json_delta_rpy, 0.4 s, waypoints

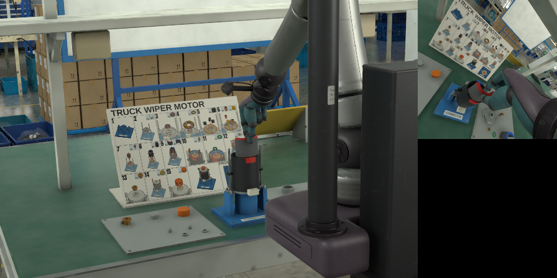R 535 15 222, 12 -4 -99, 99 -10 12, 0, tips 17 37 124, 18 54 126, 6 45 62, -10 43 56, -22 42 51. Base. Camera -1074 771 662, 90 -36 -24, -38 -93 -3

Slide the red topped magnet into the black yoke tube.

{"arm": {"position": {"x": -3.4, "y": 0.6, "z": -8.1}, "rotation": {"roll": 0.0, "pitch": -1.6, "yaw": 2.9}, "thumb": {"thumb_x": 2.5, "thumb_y": 16.2, "thumb_z": -5.9}, "index": {"index_x": 1.3, "index_y": -16.7, "index_z": -7.1}, "middle": {"middle_x": 0.0, "middle_y": 0.0, "middle_z": -0.1}, "ring": {"ring_x": -0.2, "ring_y": 0.3, "ring_z": -0.4}, "little": {"little_x": 0.6, "little_y": -0.5, "little_z": 0.4}}, "base": {"forward": 0.1, "left": -0.2, "turn_left": 0.0}}
